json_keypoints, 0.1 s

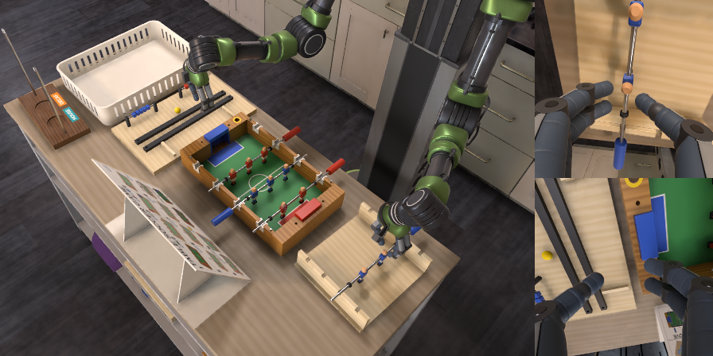R 566 -386 1057, 0 3 -100, 13 99 3, 43, tips 0 -30 145, 12 30 146, -12 29 147. L 500 327 977, 0 10 -100, -5 -99 -10, 24, tips 0 21 146, 12 -20 147, -12 -20 146. Base. Camera 1171 553 2056, -43 -45 -78, -73 68 1
{"right": {"points": [565.6, -389.4, 1176.6, 562.1, -417.0, 1055.8, 570.3, -354.9, 1057.6], "thumb": [0.0, -30.3, 145.0], "index": [11.5, 29.6, 146.5], "middle": [-11.5, 29.4, 146.5]}, "left": {"points": [500.2, 315.6, 1096.6, 499.2, 305.6, 975.0, 501.6, 348.9, 979.3], "thumb": [0.0, 21.0, 145.8], "index": [11.5, -19.6, 146.9], "middle": [-11.5, -19.8, 146.2]}, "base": [0.0, 0.0, 0.000]}

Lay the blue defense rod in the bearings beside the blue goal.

{"right": {"points": [565.6, -389.4, 1176.6, 562.0, -417.2, 1055.8, 570.3, -354.7, 1057.6], "thumb": [0.0, -29.6, 144.9], "index": [11.5, 29.2, 146.4], "middle": [-11.5, 29.1, 146.4]}, "left": {"points": [500.4, 315.2, 1091.9, 499.4, 305.1, 970.4, 501.7, 348.5, 974.6], "index": [11.5, -19.9, 146.4], "middle": [-11.5, -19.6, 146.5]}, "base": [-0.1, 0.0, 0.000]}
